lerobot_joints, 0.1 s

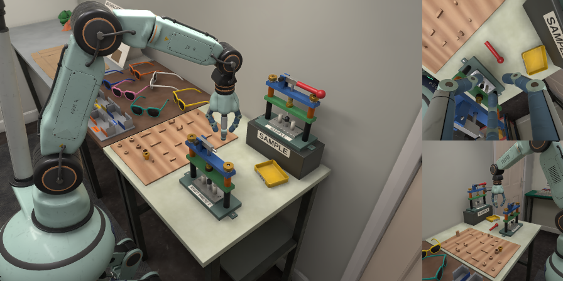R joints 15 11 96 3 63 54, 443 -115 185, 0 0 -100, 34 -94 0, 40, tips 0 -28 147, 24 14 146, -25 14 146. Torso joints 192. Base. Camera -127 -754 813, 50 61 -61, 78 -63 0
{"j1.pos": 14.8, "j2.pos": 11.1, "j3.pos": 96.3, "j4.pos": 2.9, "j5.pos": 62.5, "j6.pos": 54.4, "grip.pos": 28, "thumb_x.pos": 0.0, "thumb_y.pos": -27.9, "thumb_z.pos": 146.7, "index_x.pos": 24.4, "index_y.pos": 14.1, "index_z.pos": 146.4, "middle_x.pos": -24.7, "middle_y.pos": 14.2, "middle_z.pos": 146.4, "t1.pos": 192.3, "forward.pos": 0.0, "left.pos": 0.0, "turn_left.pos": 0.0}

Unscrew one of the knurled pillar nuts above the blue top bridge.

{"j1.pos": 14.0, "j2.pos": 5.1, "j3.pos": 98.2, "j4.pos": 2.9, "j5.pos": 67.0, "j6.pos": 74.4, "grip.pos": 28, "thumb_x.pos": 0.0, "thumb_y.pos": -27.9, "thumb_z.pos": 146.7, "index_x.pos": 24.7, "index_y.pos": 14.4, "index_z.pos": 146.4, "middle_x.pos": -24.8, "middle_y.pos": 14.2, "middle_z.pos": 146.4, "t1.pos": 192.3, "forward.pos": -0.3, "left.pos": -0.2, "turn_left.pos": 0.0}
